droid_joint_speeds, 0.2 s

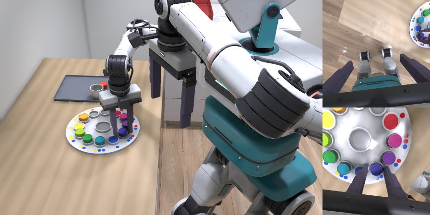R joints 41 72 -47 133 -103 95 -30, 322 -299 33, 0 1 -100, -100 9 0, 42. L joints 121 8 -80 98 -57 99 -85, 304 -30 302, 0 0 -100, 0 -100 0, 128. Torso joints 315. Base. Camera 660 530 790, -41 -69 -59, -87 50 2

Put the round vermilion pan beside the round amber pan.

[0.04, 0.00, 0.02, 0.01, 0.05, 0.04, 0.01, 0.67, 0.00, 0.00, 0.00, 0.00, 0.00, 0.00, 0.00, 0.00, 0.000, 0.000, 0.000, 0.00]
